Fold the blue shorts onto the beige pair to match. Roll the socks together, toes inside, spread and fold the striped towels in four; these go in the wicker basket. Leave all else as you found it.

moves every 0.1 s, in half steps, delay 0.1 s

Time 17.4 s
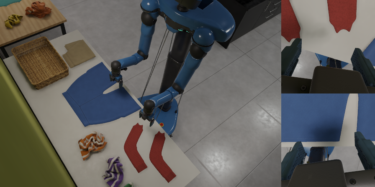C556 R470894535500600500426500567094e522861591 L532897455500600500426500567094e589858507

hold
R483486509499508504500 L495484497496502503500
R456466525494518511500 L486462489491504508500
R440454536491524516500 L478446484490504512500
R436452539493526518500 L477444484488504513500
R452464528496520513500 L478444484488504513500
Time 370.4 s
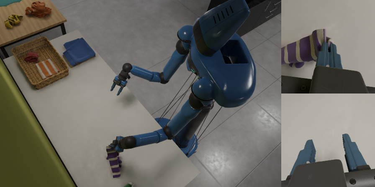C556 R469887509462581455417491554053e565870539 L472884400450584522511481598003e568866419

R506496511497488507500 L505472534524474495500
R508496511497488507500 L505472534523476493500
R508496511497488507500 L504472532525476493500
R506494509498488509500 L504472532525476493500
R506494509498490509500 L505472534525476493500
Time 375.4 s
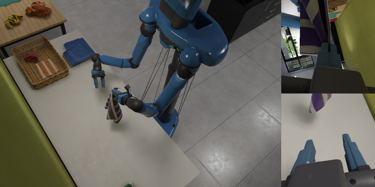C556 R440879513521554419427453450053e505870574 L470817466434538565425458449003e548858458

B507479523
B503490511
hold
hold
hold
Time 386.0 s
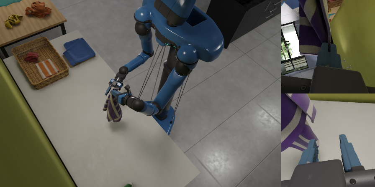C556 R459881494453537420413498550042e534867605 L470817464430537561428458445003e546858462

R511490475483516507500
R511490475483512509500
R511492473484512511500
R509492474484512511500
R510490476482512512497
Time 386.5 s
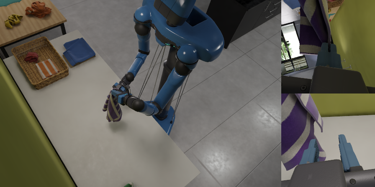C556 R462879487440520423421499561039e526867608 L470817464430537561428458445003e546858462

R508490478484510511500
R509490482487508509500
R504492489493506505500
hold
hold
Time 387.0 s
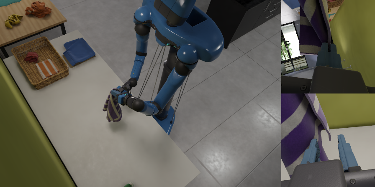C556 R464877482433507426426500567036e520869604 L470818464430537561428458445003e546858462

hold
hold
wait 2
R495500495500500500497
R489500488498500500494
R482502483
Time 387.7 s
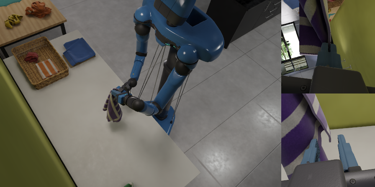C556 R463877481433507426426500567036e520869603 L470817464430537561428458445003e546858462

R475502478500500500492
R475502474
R477502474
R477502474
R477502476
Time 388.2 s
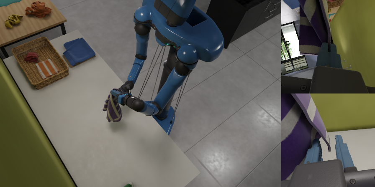C556 R457878475433506426426500567028e520871595 L470818464430537561428458445003e546858462

R480502481
R487500486
R495500493
hold
hold
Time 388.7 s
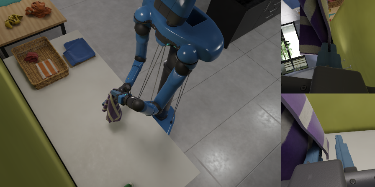C556 R453878471433507426426500567028e518872590 L470818464430537561428458445003e546858462

R500498500500500500491
hold
R500500500
hold
hold
R500498502500500500491
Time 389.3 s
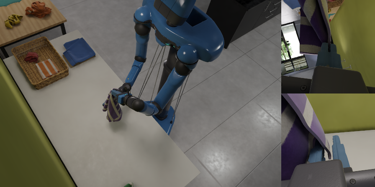C556 R453878471433507426426500567019e518872590 L470818464430537561428458445003e546858462

hold
R500500500
R500500500500500500495
R500500500500500500495
hold
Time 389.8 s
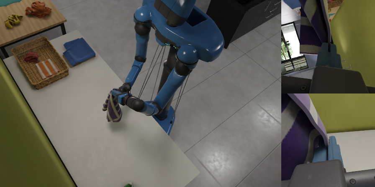C556 R453878471433507426426500567006e518872590 L470818464430537561428458445003e546858462

hold
hold
hold
hold
hold
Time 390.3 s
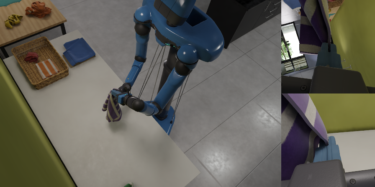C556 R453878471433507426426500567004e518872590 L470817464430537561428458445003e546858462

R500498500500500500490
hold
hold
hold
hold
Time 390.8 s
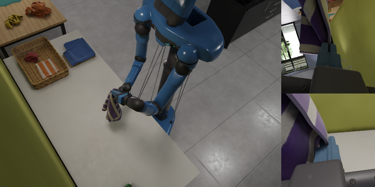C556 R453878471433507426426500567004e518872590 L470818464430537561428458445003e546858462

hold
hold
hold
hold
R494496503506498501500 L497500496
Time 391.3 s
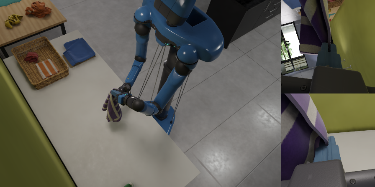C556 R453878471433507426426500567004e518872590 L470818464430537561428458445003e546858462

R487490505513496504500 L494502491498498502500
R479484508518492509500 L489506486494498503500
R473478509520490510500 L486508482494498503500
R470476512523490512500 L484508481494498503500
R468476512525490513500 L484508479494498503500
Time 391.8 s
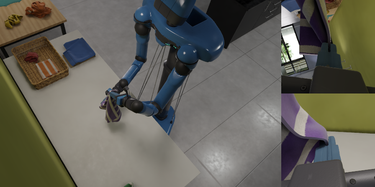C556 R447874473437514424422486561004e519872589 L467819461429538559430454445003e546858462

R469476510527490511500 L486506480493496503500
R469476510527490511500 L486506480493496503500
R472478512525490513500 L486508480494498503500
R470478512525488513500 L486508480494498503500
R470476512527488511500 L484508479494498503500
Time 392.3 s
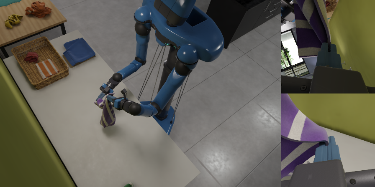C556 R439868476442526422420464548003e518872585 L463821455427539556432449447003e545857460

R469476510527490511500 L484508479493498503500
R471476510525490511500 L486510480493496503500
R471476510525490511500 L486512480494496503500
R473474509525490511500 L486516480494498503500
R473474509525490511500 L486516480494498503500
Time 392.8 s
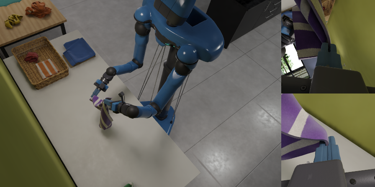C556 R430861479447538424421446528003e512872577 L458824449425540552435444448003e544856459

R473474507527490511500 L486518480494498503500
R475474507527490511500 L486520480493498503500
R476474505525490511500 L486524482493496503500
R476472505525490511500 L488524482494496503500
R479472506525490511500 L488526482494498503500
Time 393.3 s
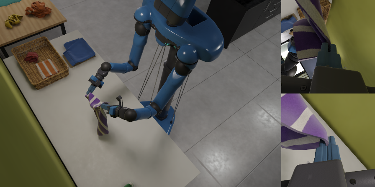C556 R423854481449551430426433506003e502870568 L454830444422541548438439451003e544856459

R478472504525490511500 L488526480493498503500
R478472502527488511500 L488526480493498503500
R478472504527488511500 L486526480494498503500
R476472505525490511500 L486526482494498503500
R476470505525490511500 L488526482493498503500
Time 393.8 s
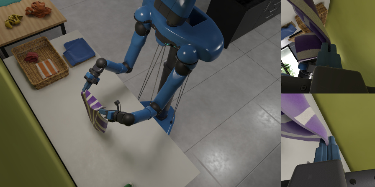C556 R417846482450561438434427481003e490866558 L450838439421541545440435453003e545857460

R478470504525490511500 L488526482493496503500
R478472504525490511500 L488526482494496503500
R482476503520492510500 L489522486494498503500
R488482502514494508500 L494516489
R494490503509496504500 L497508494
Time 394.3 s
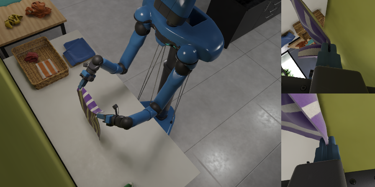C556 R411839483449568448444427460003e481859549 L447845434419541541443431456003e546857460

R498496502
R500498500500500500500
hold
hold
hold
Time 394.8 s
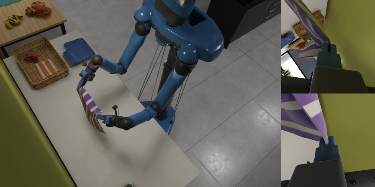C556 R411838483449569449445428458003e479858548 L447846434419542540443431456003e545857460

hold
hold
hold
hold
hold
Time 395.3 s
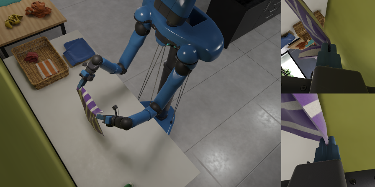C556 R411838483449569449445428458003e479858548 L447846433419542540443431456003e546857460

hold
hold
hold
hold
hold
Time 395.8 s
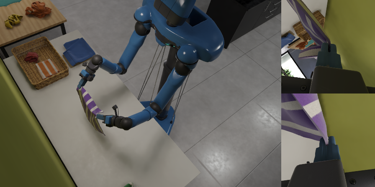C556 R411838483449569449445428458003e479858548 L447846433419542540443431456003e546857460

hold
hold
hold
hold
R502510502502500498500 L502514502
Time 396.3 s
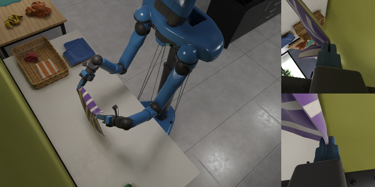C556 R411838483449569449445428458003e479858548 L447846433419542540443431456003e546857460

R507522505504500497500 L505530503
R517532515503500495500 L514542511502500498500
R529538523505500493500 L527544521503500495500
R541538531505498493500 L541538531503500495500
R550534537505498495500 L548532537503500495500
